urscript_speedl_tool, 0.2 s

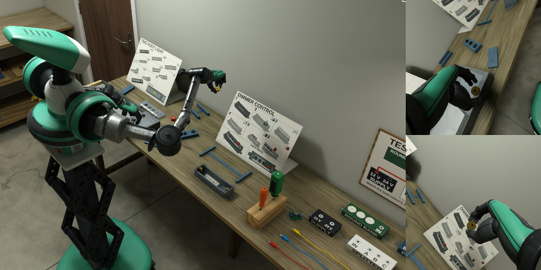R 79 944 1536, 28 94 21, 42 -32 85, 18, tips 15 29 124, 23 62 125, 7 63 125, -10 43 56, -22 42 51. L -370 1276 1704, 0 100 -1, -100 0 -10, 37, tips 15 -21 125, 24 -73 126, 7 -73 125, -10 -40 66, -21 -39 60. Base. Camera 2232, 1 62 78, 100 -2 0

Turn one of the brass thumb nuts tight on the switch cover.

speedl(in_tool([0.000, 0.000, 0.000, 0.00, 0.00, 0.00]), a=5) # right
rq_move(248) # right
set_thumb([0.000, 0.000, 0.000]) # right
set_index([0.000, 0.000, 0.000]) # right
set_middle([0.000, 0.000, 0.000]) # right
set_ring([0.000, 0.000, 0.000]) # right
set_little([0.000, 0.000, 0.000]) # right
speedl(in_tool([-0.003, -0.001, -0.002, 0.03, 0.01, -2.03]), a=5) # left
rq_move(157) # left
set_thumb([0.000, 0.000, 0.000]) # left
set_index([0.000, 0.000, 0.000]) # left
set_middle([0.000, 0.000, 0.000]) # left
set_ring([0.000, 0.000, 0.000]) # left
set_little([0.000, 0.000, 0.000]) # left
set_base([0.000, 0.000, 0.00])
